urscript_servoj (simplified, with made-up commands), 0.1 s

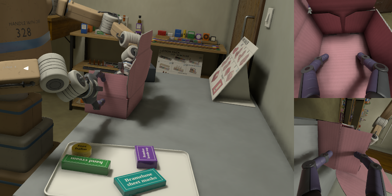R joints 46 45 -38 91 -62 27 30, 429 -138 882, 9 94 -33, -12 34 93, 56, tips 0 -36 146, 0 37 147. L joints 79 19 -93 74 -40 20 144, 447 -17 796, -4 -75 -66, -100 6 -1, 76, tips 0 47 146, 0 -46 147. Torso joints 406. Base. Camera 708 -1078 1212, -12 93 -33, 98 17 10
right: servoj([0.7961, 0.7940, -0.6623, 1.5873, -1.0743, 0.4689, 0.5223])
right: rq_move(142)
right: set_thumb([0.000, -0.036, 0.146])
right: set_index([0.000, 0.037, 0.147])
left: servoj([1.3794, 0.3279, -1.6239, 1.2864, -0.7051, 0.3537, 2.5116])
left: rq_move(100)
left: set_thumb([0.000, 0.047, 0.146])
left: set_index([0.000, -0.046, 0.147])
set_torso([0.406])
set_base([0.000, 0.000, 0.0000])

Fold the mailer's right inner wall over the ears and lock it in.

right: servoj([0.8404, 0.7681, -0.6840, 1.6600, -1.0989, 0.3278, 0.6107])
right: rq_move(140)
right: set_index([0.000, 0.038, 0.147])
left: servoj([1.3724, 0.3154, -1.6355, 1.2683, -0.7068, 0.3534, 2.5036])
left: rq_move(103)
left: set_thumb([0.000, 0.044, 0.147])
left: set_index([0.000, -0.048, 0.147])
set_base([0.000, 0.000, -0.0001])
